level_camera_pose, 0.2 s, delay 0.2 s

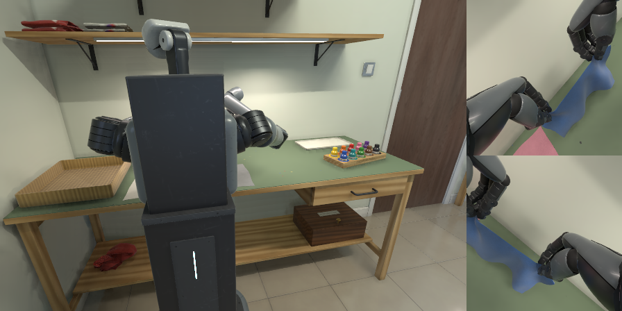R -34 328 1340, 1 100 0, -26 1 97, 0, tips 17 43 124, 25 59 124, 6 53 126, -13 49 121. L -206 326 1308, 1 100 -1, -8 -1 -100, 0, tips 16 -38 124, 24 -51 125, 6 -49 125, -13 -48 121. Base. Camera 489, -1 36 93, 100 2 0
R492582585501600500474501597000t500500500i500500500m500500500r500500500 L448582577501600499492499400000t500500500i500500500m500500500r500500500 B500500500

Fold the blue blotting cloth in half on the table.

R490586593t504527487i499487495m500489495 L447586585502600500491500400000t504472488i498518492m500509495
